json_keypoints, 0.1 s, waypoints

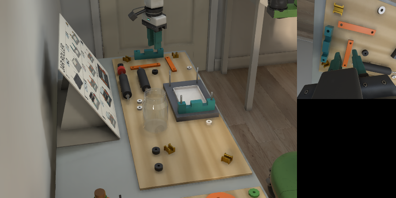R 752 -208 98, 0 0 -100, -52 86 0, 29. Base. Camera 884 1283 796, -6 -84 -54, -100 8 -3
{"arm": {"points": [752.6, -208.6, 218.2, 764.8, -229.2, 98.1, 739.6, -187.3, 98.3]}, "base": [0.0, 0.0, 0.000]}

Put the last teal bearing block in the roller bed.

{"arm": {"points": [770.5, -274.1, 210.6, 773.2, -297.7, 90.4, 766.6, -249.4, 90.7]}, "base": [-0.2, -0.1, 0.000]}
